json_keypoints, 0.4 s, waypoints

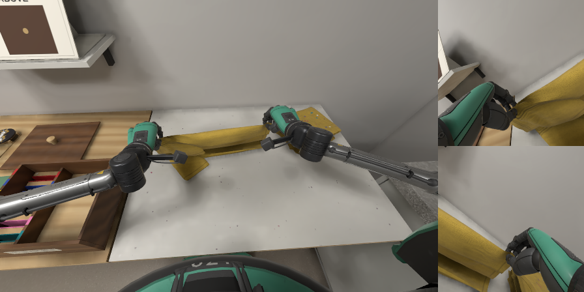R 508 -216 968, 50 4 -86, 86 8 51, 0, tips 16 46 121, 22 58 125, 4 56 124, -12 52 122, -28 54 109. L 471 158 966, 49 4 -87, -87 -8 -49, 0, tips 18 -44 122, 24 -59 126, 4 -59 126, -12 -52 122, -28 -55 109. Base. Head -5 48. Camera 101 -7 1373, 63 -6 -78, -9 -100 0
{"right": {"points": [447.8, -220.9, 1071.9, 499.6, -217.0, 963.3, 516.8, -215.4, 973.4], "thumb": [15.6, 45.9, 121.2], "index": [22.4, 57.6, 124.8], "middle": [3.5, 55.6, 123.9], "ring": [-12.3, 52.4, 121.7], "little": [-27.7, 54.3, 109.3]}, "left": {"points": [411.7, 153.4, 1069.9, 462.1, 157.6, 960.6, 479.4, 159.2, 970.5], "thumb": [17.6, -44.0, 121.6], "index": [23.6, -58.8, 125.6], "middle": [4.3, -58.6, 125.6], "ring": [-12.4, -51.7, 121.9], "little": [-27.8, -54.5, 109.3]}, "base": [0.0, 0.0, 0.000], "head": [-0.086, 0.836]}

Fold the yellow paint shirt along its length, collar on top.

{"right": {"points": [471.1, -218.3, 1097.2, 523.1, -214.3, 988.7, 540.3, -212.8, 998.8], "thumb": [18.8, 69.5, 108.5], "index": [19.5, 40.5, 117.4], "middle": [4.2, 48.8, 120.7], "ring": [-12.3, 53.1, 121.7], "little": [-27.6, 54.7, 109.3]}, "left": {"points": [434.7, 155.9, 1095.3, 485.3, 160.0, 986.1, 502.6, 161.6, 996.0], "thumb": [19.5, -69.4, 107.6], "index": [20.2, -39.5, 117.3], "middle": [4.6, -48.4, 120.7], "little": [-27.8, -54.7, 109.3]}}
